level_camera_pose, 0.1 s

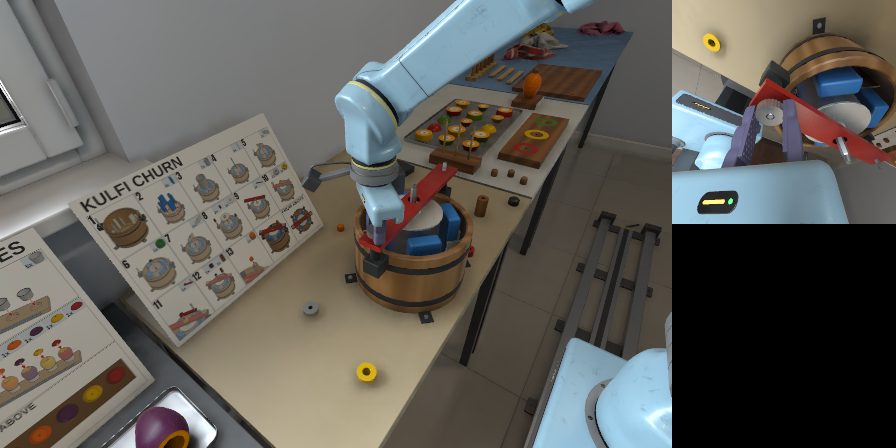R 39 362 455, 0 100 0, -19 0 98, 28. Base. Camera 564, -4 62 78, 100 6 0
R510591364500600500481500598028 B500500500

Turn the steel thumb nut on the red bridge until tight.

R512591364500600500528500596020
